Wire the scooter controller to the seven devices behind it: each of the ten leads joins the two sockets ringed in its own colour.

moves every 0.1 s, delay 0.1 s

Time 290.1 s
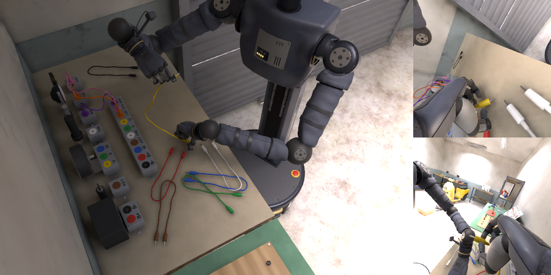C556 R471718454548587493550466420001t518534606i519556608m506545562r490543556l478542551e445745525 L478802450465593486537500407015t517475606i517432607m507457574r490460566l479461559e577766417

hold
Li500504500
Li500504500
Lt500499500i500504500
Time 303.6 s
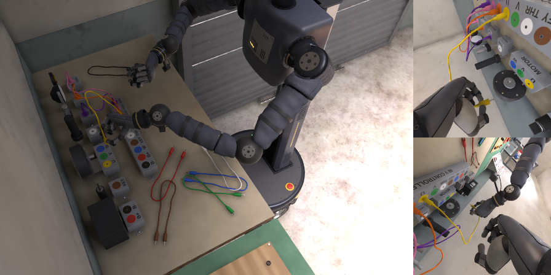C556 R420743484407495464536501407006t517532606i518562608m506543574r490540566l478540558e479754599 L408764422434536434570500429001t517466606i519444608m507455563r490457556l478458551e531752411

R447492487497494507500l500499501 L490535495
R453498485498495504500i500503500l500499501 L495526497500501500500
R466500488 L498517499
R479500493499499500500 L500510500
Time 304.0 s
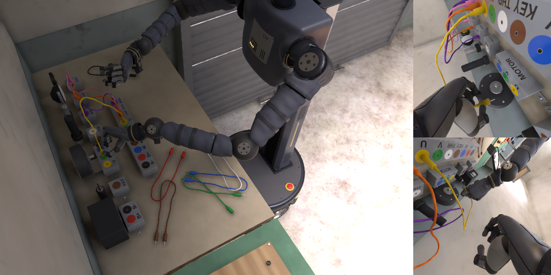C556 R400741478410488458542501409011t517529606i518565608m506543574r490540566l479539560e470750591 L405776420433536435570500428001t517466606i519444608m507455563r490457556l478458551e531755416

R491500497 L500504501
R498500499
hold
L501500500
hold
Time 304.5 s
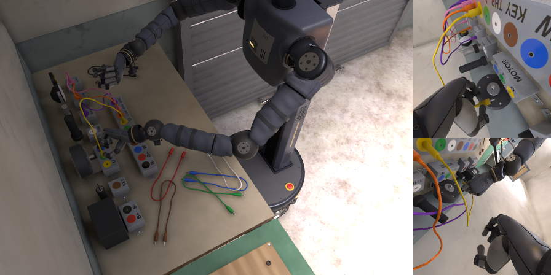C556 R398741477410487458543500410011t517529606i518566608m506543574r490540566l479539560e469749589 L405777420433536435570500428001t517466606i519444608m507455563r490457556l478458551e531756416

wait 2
L500500500
hold
L500502500
L500508500501500501500
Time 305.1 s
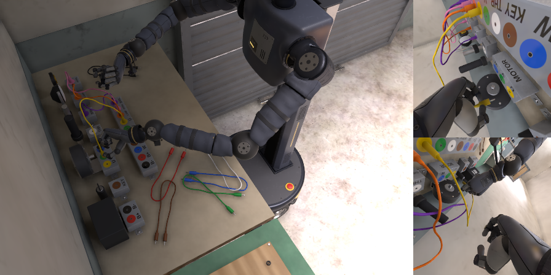C556 R398741477410488458543500410011t517529606i518566608m506543574r490540566l479539560e469749589 L405778420433536435570500428001t517466606i519444608m507455563r490457556l478458551e531756416

L500513500
L499514499501500501500
L499513499502500501500
L500513500502500501500
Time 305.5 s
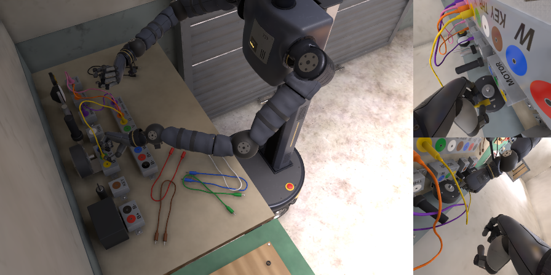C556 R398741477410488458543500410011t517529606i518566608m506543574r490540566l479539560e469749589 L404783420433536436570502428001t517466606i519444608m507455563r490457556l478458551e531758418

L500511500502500501500
L500508500
L500505500
L500504500
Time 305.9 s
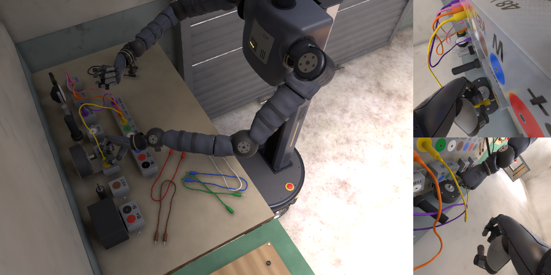C556 R398741477410488458543500410011t517529606i518566608m506543574r490540566l479539560e469749589 L404787420432537437570505428001t517466606i519444608m507455563r490457556l478458551e531760421

L500504500
L500503500
L500503500
R500500500 L501504500
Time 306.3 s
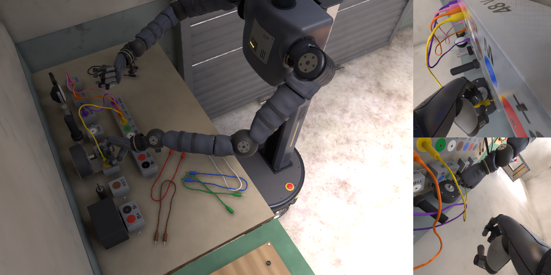C556 R398741477410487458543500410011t517529606i518566608m506543574r490540566l479539560e469749589 L404788420432537437570505428001t517466606i519444608m507455563r490457556l478458551e531761422

L501504500
hold
hold
hold
hold
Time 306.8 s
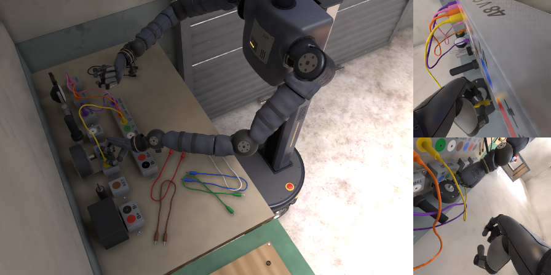C556 R398741477410488458543500410011t517529606i518566608m506543574r490540566l479539560e469749589 L405789420432537437570505428001t517466606i519444608m507455563r490457556l478458551e531761422

hold
L500502499
L499504499t503485492i504515490m500501501r500500501l501501501
L500506498t505475484i506523481m500501502
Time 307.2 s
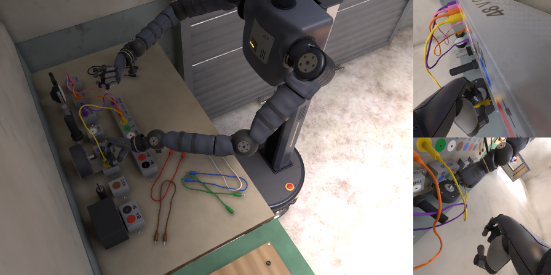C556 R398741477410487458543500410011t517529606i518566608m506543574r490540566l479539560e469749589 L404790420432537437570505428001t516466606i519444608m507455563r490457556l478458551e531761423

L501508497t506471479i507526476m500500501
L501510497t505470478i507527475r500500499
L502512498i507528475m500499499l500500499
L501513498
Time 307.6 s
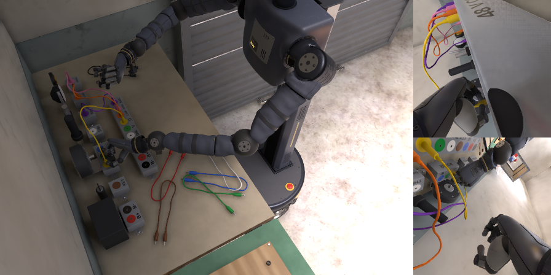C556 R398741477410487458543500410011t517529606i518566608m506543574r490540566l479539560e469749589 L405791420432537437569505428000t516463605i518442608m507455564r490457556l478459551e532762423

L500513498t506473479i508529474
L500515497
L501518496t507473478i508529475
L501518496
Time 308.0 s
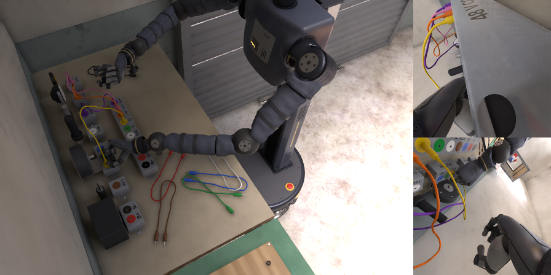C556 R399740477410487458543500410011t517529606i518566608m506543574r490540566l479539560e469749589 L405792420431536437569506428000t515462605i518441608m507455563r490457556l478459551e532762424

L500517496
L500517497
L500517497
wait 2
L499507500t504485491i504518490
L498499502t501500500i500501500
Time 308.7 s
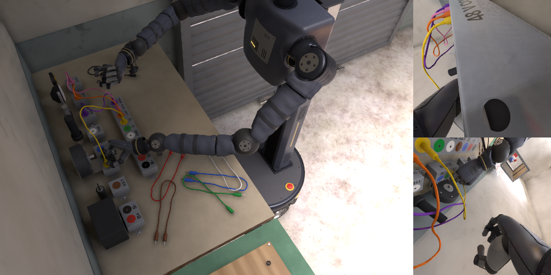C556 R399740477410487458543500410011t517529606i518566608m506543574r490540566l479539560e469749589 L405792419431536437569506428000t514462604i518441608m507455563r490457556l478459551e532762424

L498497502t500501500i500499500
R501500501 L499497501t500502499i500496500
R509499505 L500497502t500502500i500496500
R517500509 L501496503t499502500
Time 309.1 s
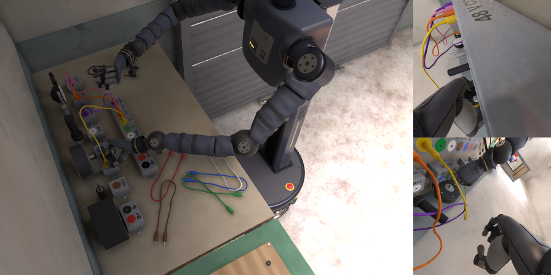C556 R398741477410488458543500410011t517529606i518566608m506543574r490540566l479539560e469750590 L405792420432538437570504428003t514465605i518439608m507455563r490457556l478459551e532762423

R526500514501503499500 L504494505t499501500
R530500516502508496500 L508493506t499500499
R525500512502515492500 L511491507t500501500m500500501r500500501l500500501
R516500506503521489500 L513489508t502501501i500501500m500501505r500500503l500501503
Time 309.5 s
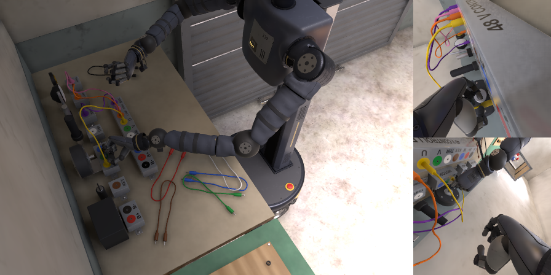C556 R409741484406493466535500406011t517529606i518566608m506543574r490540566l479539560e476753596 L407789423432537437570504428005t513466605i518437608m507455563r490457556l478459551e535763421

R511501504503523486500 L517489508t503501501m500500506r500501503l501503504e514504489
R510501504502522484500 L522489508t503501501m500500506r500502507l501502505
R511501505501521482500 L530486507m500501505l501500503
R512501506500519480500 L536483507m500501504r500500504l500500502
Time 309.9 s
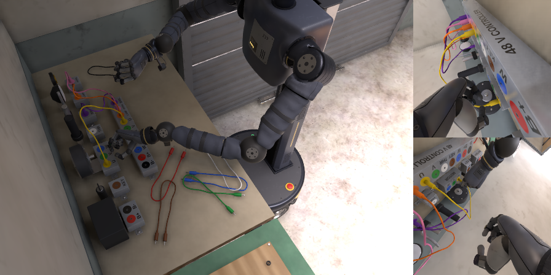C556 R414742487401515498502499400011t517529606i518566608m506543574r490540566l479539560e474759584 L416784426432537437570504428006t516468606i518438608m507455570r490459562l479461556e543766416

R513502507499514478500 L538479507501499498500m500501503r500500502l500500502
R513503508497508475500 L536475507503498496500r500500502
R512505508497501474500 L533471507506497492500l501500502
R512507508498494475500 L531469507509496489500
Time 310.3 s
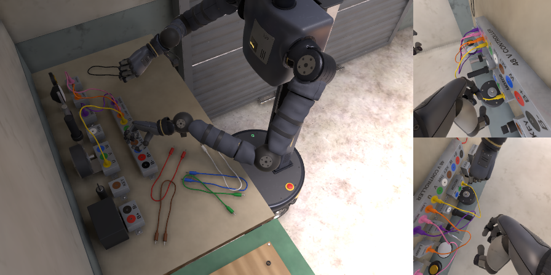C556 R420744490411544513485500401011t517529606i518566608m506543574r490540566l479539560e472760576 L431775429434541437571504429006t517468606i518438608m507457574r490460565l478461558e551767410

R511509508499488477500 L528469507510496488500
R510509507499484479500 L526471506509496488500t500504500i499496499
R509509506500483483500 L521475504507497491500
R508508505500483486500 L516481503505498494500
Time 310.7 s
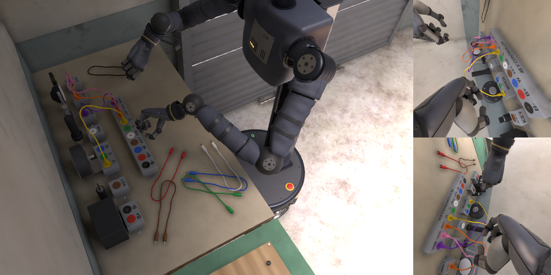C556 R426749493433574497505501400011t517529606i518566608m506543574r490540566l479539560e470755583 L446761433447561441575501434009t517470606i518436608m507457574r490459566l479461559e549761404

R506506503501487490500 L511487502503498496500
R504504502501492494500 L507492501
R502502501500496497500 L503496500501499499500
hold
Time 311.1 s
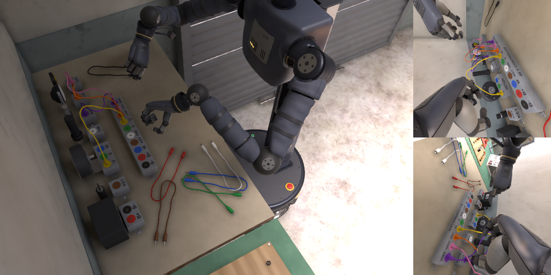C556 R429752494444582488521500402011t517529606i518566608m506543574r490540566l479539560e470753585 L450757434451565442576500435012t517472606i517434607m507457574r490459566l479461559e548759404

hold
hold
B500500505
B500500519
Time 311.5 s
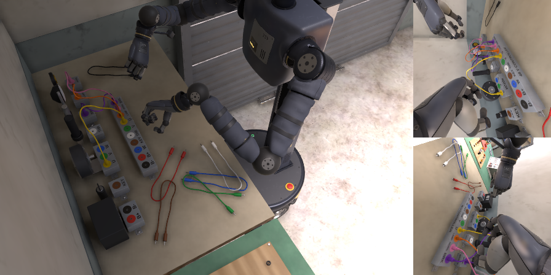C556 R429752494445583487522500403011t517529606i518566608m506543574r490540566l479539560e470753585 L450757433452566442577500436012t517472606i517434607m507457574r490459566l479461559e548759404

R501500499 B500500537
R501500497 L501500498 B500500551
L502500497 B500500556
B500500553
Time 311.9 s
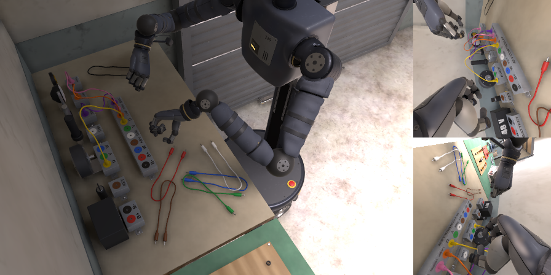C556 R433752473448583479536500407011t517529606i518566608m506543574r490540566l479539560e461753570 L463757416461566436585500448012t517472606i517434607m507457574r490459566l479461559e564759401

B500500542
B500500524
R499500502 L499500502
R499500503 L498500503
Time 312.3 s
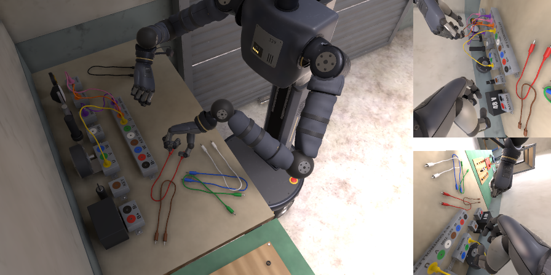C556 R438752462449583475544500410011t517529606i518566608m506543574r490540566l479539560e456753560 L472757407466566433589500455012t517472606i517434607m507457574r490459566l479461559e574759401

R499500502
L500500500
hold
hold
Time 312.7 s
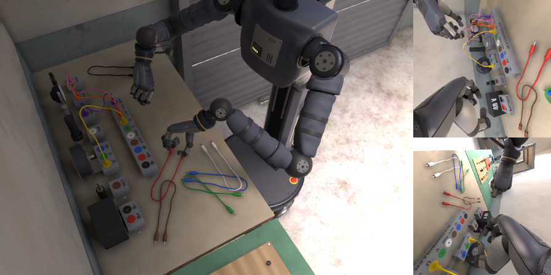C556 R437752463449583475544500410011t517529606i518566608m506543574r490540566l479539560e456753561 L471757408466566433589500455012t517472606i517434607m507457574r490459566l479461559e573759401

hold
hold
R506501494501502499500 L504500498501499500500
R513503486501504497500 L510500495502498500500
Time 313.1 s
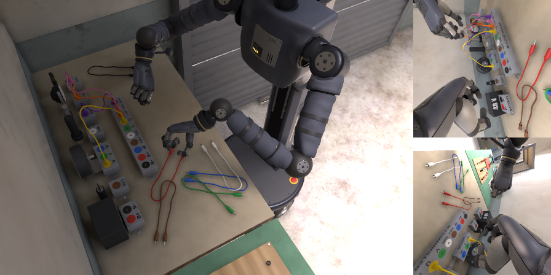C556 R437752463449583476543500410011t517529606i518566608m506543574r490540566l479539560e456753561 L472757408466566433589500455012t517472606i517434607m507457574r490459566l479461559e573759401

R523506475502507494500 L517500492505497499500
R532508466504511491500 L523499489507496499500
R538510460504515488500 L530499485510493499500
R540511457503518486500 L536500483513491499500
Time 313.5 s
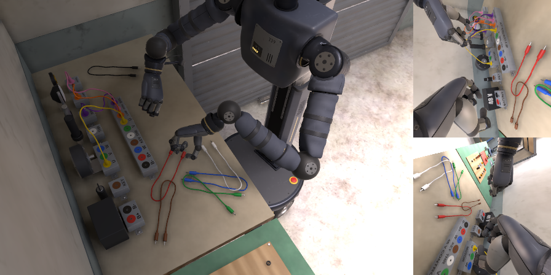C556 R451756448459590488527500404011t517529606i518566608m506543574r490540566l479539560e458757541 L482757403472573438592504462012t517472606i517434607m507457574r490459566l479461559e582760399

R541511456503520484500 L537500482514491500500
R541510457502520483500 L537500482515491500500
R539510459500520483500e521502455 L536499483516490500500
R538510460499521483500e510492466 L535499483516490501500
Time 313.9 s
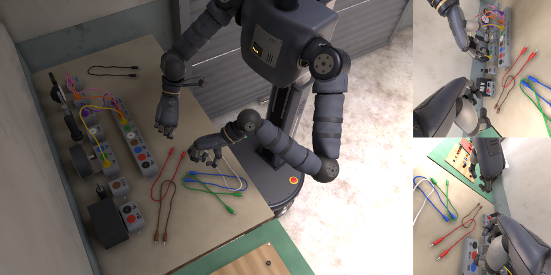C556 R470762430481598501497500400011t517529606i518566608m506543574r490540566l479539560e467760517 L499757396479586453597511477012t517472606i517434607m507457574r490459566l479461559e598759397

R537510461497521483500e501485473 L535500484516491502500
R537511461495521483500e506489474 L535501483516491503500
R538512461494521483500e521502473 L537500482516491503500
R539513461493521483500e533511473 L538500482516491504500
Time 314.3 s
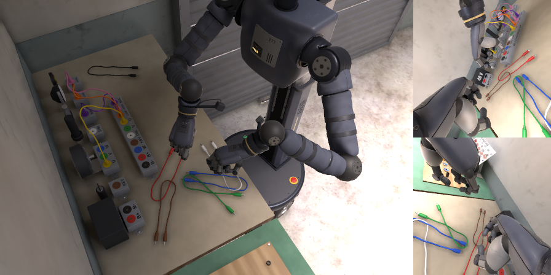C556 R486766414504600499468500405011t517529606i518566608m506543574r490540566l479539560e468755507 L513758390480594471598518493012t517472606i517434607m507457574r490459566l479461559e612757397

R540517461492521484500e529508478 L539500482515492504500e544494514
R539522462491520486500e516499483 L539500482513493504500e540496518
R534530466491518488500e508495487 L536500483511494504500
R529537469491516489500e506494489 L533500484509495504500
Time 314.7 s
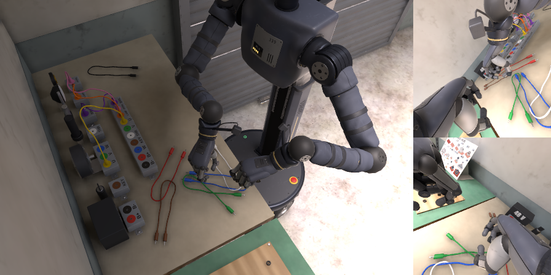C556 R506777394525595481438500421011t517529606i518566608m506543574r490540566l479539560e481757495 L532758382475596491596526510012t517472606i517434607m507457574r490459566l479461559e635755406

R524537475492513492500e505493490 L528500486506496503500
R518534482494509495500e504492490 L522500490
R512525488497504497500e502492491 L515500493
R507516493e501492492 L509500496
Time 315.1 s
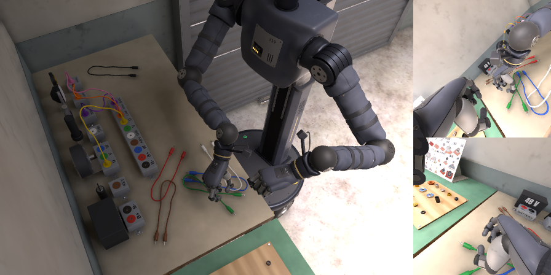C556 R515790385530590469428500430011t517529606i518566608m506543574r490540566l479539560e483754492 L542758378472596495595528515012t517472606i517434607m507457574r490459566l479461559e640756411

R502508496e500494495 L504500498
Re499498499
hold
R500499501
R500500500
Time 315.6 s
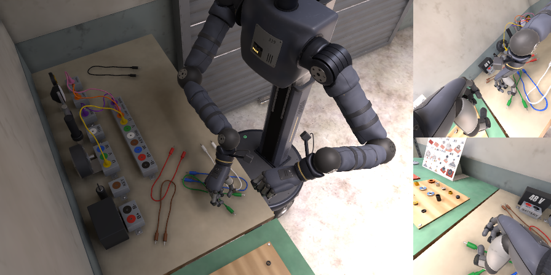C556 R516793384531590469428500430011t517529606i518566608m506543574r490540566l479539560e483752489 L544758377473596495595528515012t517472606i517434607m507457574r490459566l479461559e641756412

R502506498500501500500e501496497
R505513495e503494493
R506518494500502500500e509499493
R507522494e514505495
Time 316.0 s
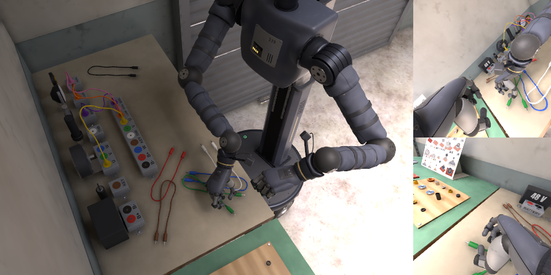C556 R517798382530590468427500432011t517529606i518566608m506543574r490540566l479539560e485751487 L543758377473596495595527515012t517472606i517434607m507457574r490459566l479461559e641756412

R505521496e512506497
R502517498499501500500e509506499
R500512499
R500508500
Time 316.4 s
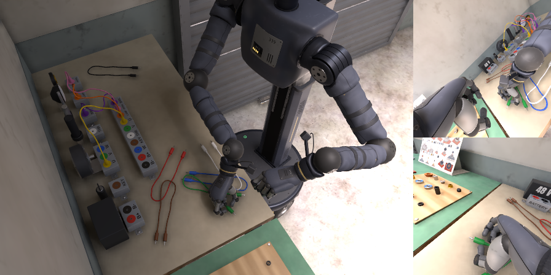C556 R519806381530590467426500433011t517529606i518566608m506543574r490540566l479539560e489753486 L544758377473596495595528515012t517472606i517434607m507457574r490459566l479461559e641756412

hold
hold
Rt500499501
hold
R500502500i499500500
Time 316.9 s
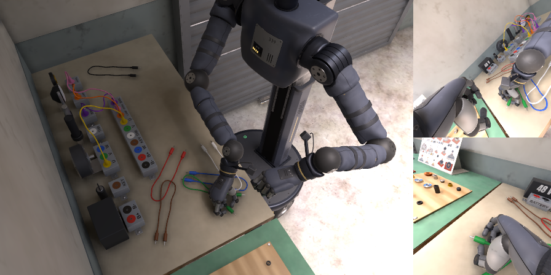C556 R519806381530590467426500433011t517529606i518566608m506543574r490540566l479539560e490753487 L544758377473596495595528515012t517472606i517434607m507457574r490459566l479461559e641756412

R500503500
L500500500
Rt501499501
hold
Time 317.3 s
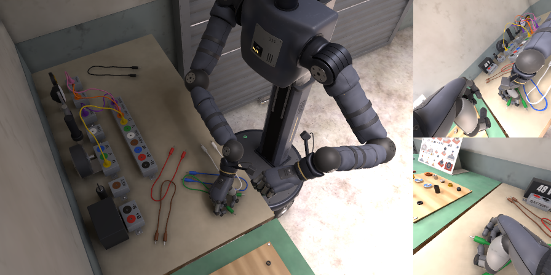C556 R519806380530590467426500433011t517529606i517566608m506543574r490540566l479539560e490753487 L544758377473596495595528515012t517472606i517434607m507457574r490459566l479461559e641756413

hold
Rt500504501i501495501
R500502501
R500501501t499504500
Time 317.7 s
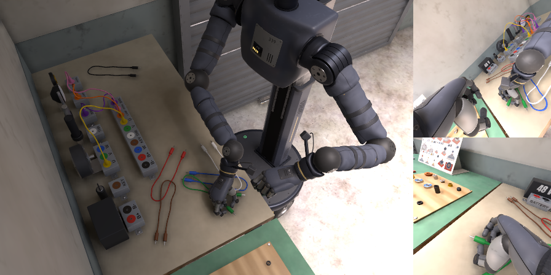C556 R519806381530590467426500433007t518531607i518562608m506543574r490540566l479539560e490753487 L544758377473596495595528515012t517472606i517434607m507457574r490459566l479461559e641756413

Rt499503500i500495500
Ri500494500
hold
R499500500t500500499i500498499
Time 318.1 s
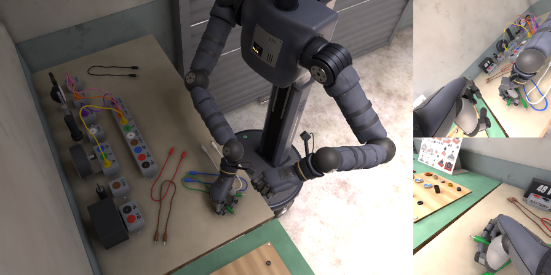C556 R519806381530590467426500433002t518533607i518558609m506543574r490540566l479539560e490753487 L544758377473596495595528515012t517472606i517434607m507457574r490459566l479461559e641756413

Rt500504498i501495497m500500498r500500498l500501498
Rt501508496i502492495m500500497r500500497l501500497
Rt500506497i501494497m500500497l501500497
R500500501t500503498i500496498m500500497r500500497l501501497
